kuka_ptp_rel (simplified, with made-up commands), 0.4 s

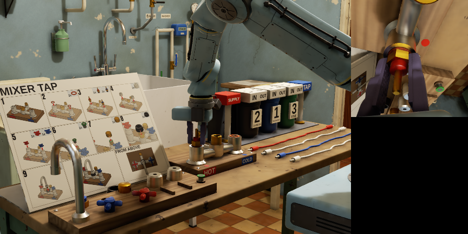R joints -48 54 -58 110 -104 -62 38, 537 77 68, 0 0 -100, -89 -45 0, 23. Torso joints 536. Base. Camera -324 1041 399, 69 -69 -20, -71 -70 0

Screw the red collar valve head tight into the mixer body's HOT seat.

PTP_REL {A1 -2.21, A2 2.05, A3 -2.79, A4 -0.21, A5 3.39, A6 -2.90, A7 41.78}
GRIP(14.1)
